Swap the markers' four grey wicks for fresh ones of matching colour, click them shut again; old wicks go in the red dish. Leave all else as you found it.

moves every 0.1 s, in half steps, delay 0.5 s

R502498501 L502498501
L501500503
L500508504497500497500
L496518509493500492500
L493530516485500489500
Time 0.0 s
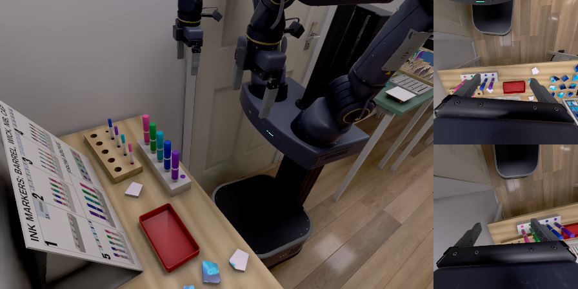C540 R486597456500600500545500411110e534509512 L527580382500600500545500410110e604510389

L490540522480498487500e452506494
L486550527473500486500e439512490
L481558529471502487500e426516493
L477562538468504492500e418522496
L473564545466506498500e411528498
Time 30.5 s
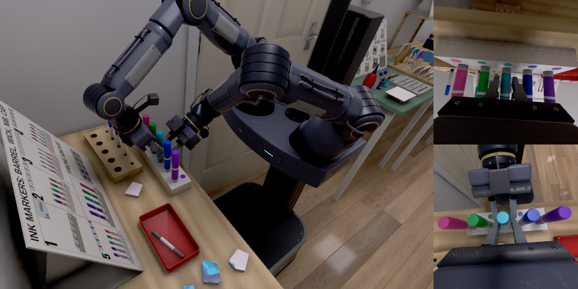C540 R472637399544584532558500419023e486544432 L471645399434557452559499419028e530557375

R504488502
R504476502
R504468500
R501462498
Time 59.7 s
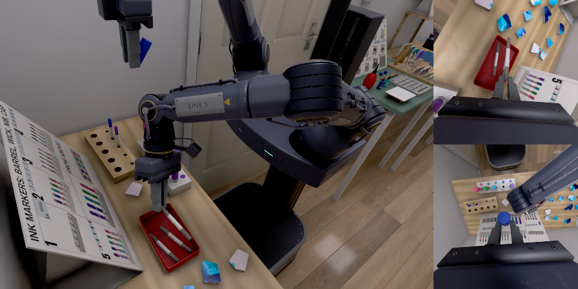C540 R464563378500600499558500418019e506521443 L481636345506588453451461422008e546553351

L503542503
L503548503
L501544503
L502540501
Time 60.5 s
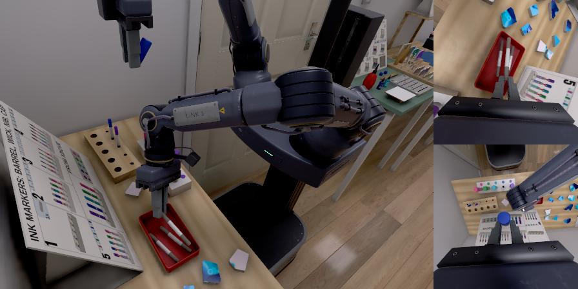C540 R464563378500600499558500418019e506521443 L481645346506588453451461422008e544556351

hold
hold
hold
hold
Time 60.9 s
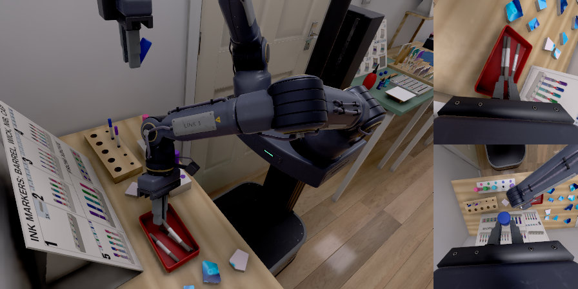C540 R464563378500600499558500418019e506521443 L481651346505588452451461422013e542560351

L500494504
L495464515501496503500e504490502
L486434531501492512500e510472507
L463422554502486529500e506460520
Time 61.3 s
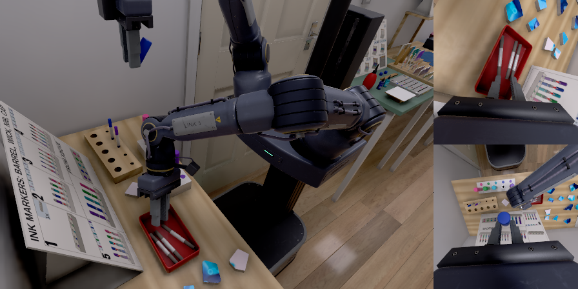C540 R464563378500600499558500418019e506521443 L481651346505588452451461422022e542560351

L437422577505478544500e494466532
L422432592509474548500e483476543
L416446600511474549500e473488549
L416454609515476546500e469496554
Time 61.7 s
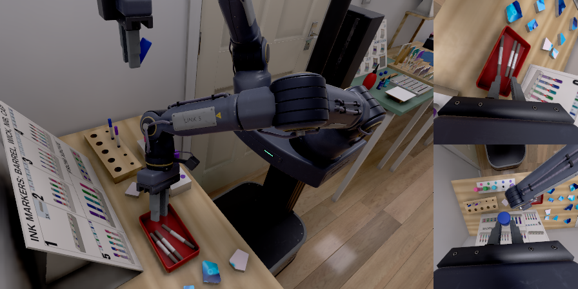C540 R464563378500600499558500418019e506521443 L480646348504588453453460421022e542559351

L421462609519478541500e467506553
L422468612522478538500e466514557
L424472617526478536500e461520563
L426478622528476530500e462526571
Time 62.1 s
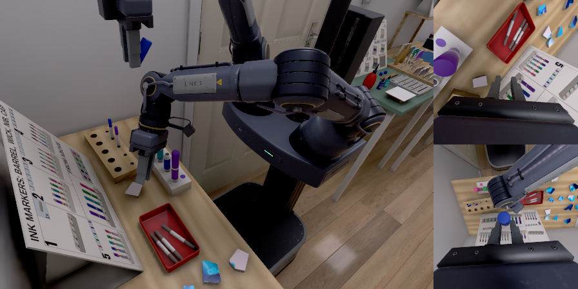C540 R464563378500600499558500418019e506521443 L465631365484588456481453414022e542551358

L430486618531476525500e461534577
L434498613532478517500e462548580
L442510605533480508500
L464526571526486501500
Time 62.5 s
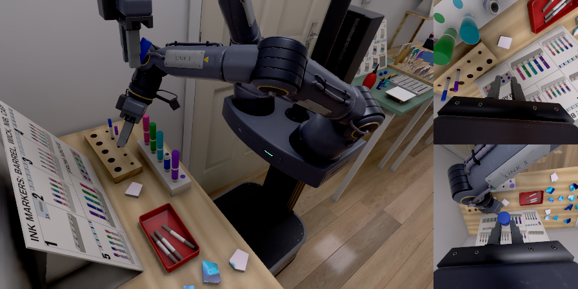C540 R464563378500600499558500418019e506521443 L447623389465586464510465407022e534551370

L483534538516492498500
L493524515507498499500
L501508503503500499500
hold
